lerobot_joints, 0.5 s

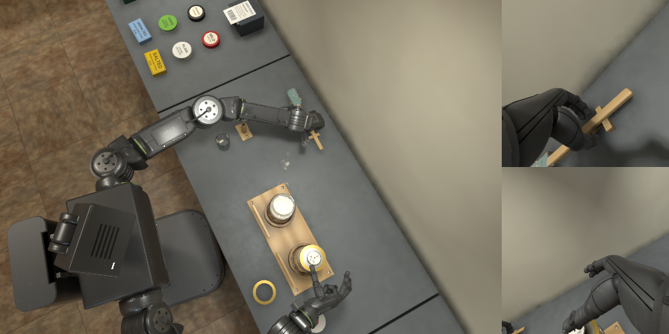R joints 30 55 -7 123 56 -62 91, 549 -240 1078, 44 78 -45, 87 -50 -1, 81, tips 12 -8 104, 20 86 105, 5 86 105, -9 33 56, -18 33 51. L joints 87 23 -111 46 74 -44 43, 733 243 827, -1 7 -100, -99 -12 0, 32, tips 12 -17 105, 20 -61 105, 5 -61 105, -8 -34 55, -18 -33 50. Torso joints 654. Base. Camera 354 -159 2009, 9 27 -96, 95 -31 0
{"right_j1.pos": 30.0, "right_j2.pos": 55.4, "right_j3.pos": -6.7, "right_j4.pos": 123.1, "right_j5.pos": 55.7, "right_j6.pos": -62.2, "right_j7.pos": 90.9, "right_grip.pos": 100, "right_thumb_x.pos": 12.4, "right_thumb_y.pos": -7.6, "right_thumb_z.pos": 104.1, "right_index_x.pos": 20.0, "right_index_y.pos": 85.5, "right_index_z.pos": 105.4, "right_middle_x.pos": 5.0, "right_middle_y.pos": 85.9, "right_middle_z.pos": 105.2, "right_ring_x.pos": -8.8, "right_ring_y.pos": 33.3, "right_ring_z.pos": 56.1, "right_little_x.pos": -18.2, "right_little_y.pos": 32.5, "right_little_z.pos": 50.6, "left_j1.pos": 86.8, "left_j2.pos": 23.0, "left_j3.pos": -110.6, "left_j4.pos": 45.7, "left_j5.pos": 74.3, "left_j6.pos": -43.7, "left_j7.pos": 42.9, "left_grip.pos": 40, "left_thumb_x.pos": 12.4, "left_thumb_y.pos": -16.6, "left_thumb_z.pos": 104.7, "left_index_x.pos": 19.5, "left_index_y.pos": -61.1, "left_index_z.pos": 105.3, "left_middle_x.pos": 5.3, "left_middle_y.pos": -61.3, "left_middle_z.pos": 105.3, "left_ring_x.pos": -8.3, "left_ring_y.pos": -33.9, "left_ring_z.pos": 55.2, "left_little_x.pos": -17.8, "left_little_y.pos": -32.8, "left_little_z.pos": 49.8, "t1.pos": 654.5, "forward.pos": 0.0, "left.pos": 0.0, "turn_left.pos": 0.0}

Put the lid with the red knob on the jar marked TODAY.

{"right_j1.pos": 22.6, "right_j2.pos": 63.9, "right_j3.pos": -5.6, "right_j4.pos": 114.4, "right_j5.pos": 75.4, "right_j6.pos": -53.4, "right_j7.pos": 54.3, "right_grip.pos": 47, "right_thumb_x.pos": 13.4, "right_thumb_y.pos": 25.6, "right_thumb_z.pos": 102.4, "right_index_x.pos": 19.0, "right_index_y.pos": 63.0, "right_index_z.pos": 104.5, "right_middle_x.pos": 4.9, "right_middle_y.pos": 63.3, "right_middle_z.pos": 103.3, "right_ring_x.pos": -8.8, "right_ring_y.pos": 34.2, "right_ring_z.pos": 53.8, "right_little_x.pos": -17.2, "right_little_y.pos": 32.6, "right_little_z.pos": 48.0, "left_j1.pos": 91.4, "left_j2.pos": 24.5, "left_j3.pos": -111.9, "left_j4.pos": 49.3, "left_j5.pos": 76.6, "left_j6.pos": -46.6, "left_j7.pos": 42.8, "left_grip.pos": 40, "left_thumb_x.pos": 12.6, "left_thumb_y.pos": -17.2, "left_thumb_z.pos": 104.7, "left_index_x.pos": 19.4, "left_index_y.pos": -60.4, "left_index_z.pos": 105.4, "left_middle_x.pos": 5.3, "left_middle_y.pos": -61.3, "left_middle_z.pos": 105.3, "left_ring_x.pos": -8.3, "left_ring_y.pos": -33.9, "left_ring_z.pos": 54.5, "left_little_x.pos": -17.5, "left_little_y.pos": -32.7, "left_little_z.pos": 49.8, "t1.pos": 655.7, "forward.pos": -0.1, "left.pos": 0.1, "turn_left.pos": 0.0}
